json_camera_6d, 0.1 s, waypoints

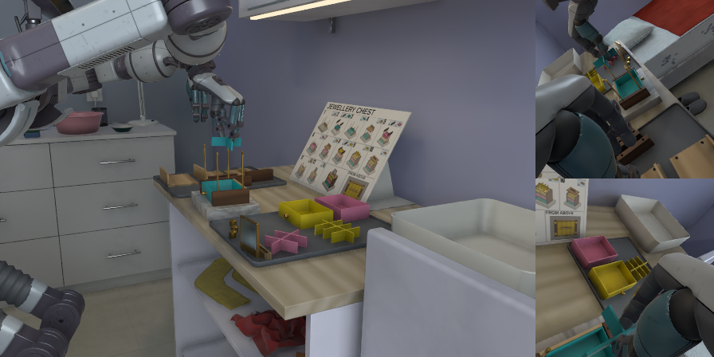R -113 -113 1283, -4 97 24, 85 16 -51, 0, tips 22 46 153, 25 73 155, 9 56 79. L -234 -209 1606, 1 98 18, -37 -16 92, 23, tips 22 -36 153, 34 -79 154, 9 -80 154. Base. Camera 388, 0 -97 -23
{"right": {"position": [-0.113, -0.113, 1.283], "rotation": [0.530, -0.178, 0.829, 0.847, 0.162, -0.506], "gripper": 0.000, "thumb": [0.022, 0.046, 0.153], "index": [0.025, 0.073, 0.155], "middle": [0.009, 0.056, 0.079]}, "left": {"position": [-0.234, -0.209, 1.606], "rotation": [-0.930, 0.080, -0.360, -0.368, -0.162, 0.916], "gripper": 0.023, "thumb": [0.022, -0.036, 0.153], "index": [0.034, -0.079, 0.154], "middle": [0.009, -0.080, 0.154]}, "base": [0.000, 0.000, 0.000]}

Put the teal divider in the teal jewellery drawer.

{"right": {"position": [-0.126, -0.053, 1.304], "rotation": [0.557, -0.175, 0.812, 0.830, 0.146, -0.538], "gripper": 0.001, "thumb": [0.026, 0.060, 0.148], "index": [0.027, 0.059, 0.150], "middle": [0.009, 0.056, 0.079]}, "left": {"position": [-0.234, -0.209, 1.605], "rotation": [-0.929, 0.080, -0.360, -0.369, -0.166, 0.915], "gripper": 0.023, "thumb": [0.021, -0.036, 0.153], "index": [0.034, -0.079, 0.154], "middle": [0.009, -0.079, 0.154]}, "base": [0.000, -0.001, 0.001]}
